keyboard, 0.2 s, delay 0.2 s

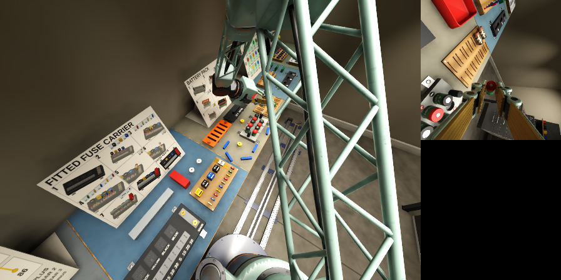R 336 522 681, 85 47 25, 50 -86 -8, 25. Base. Camera 1513, 0 80 60, 100 0 0

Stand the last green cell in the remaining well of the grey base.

> a7 s17 i9 j10 x8
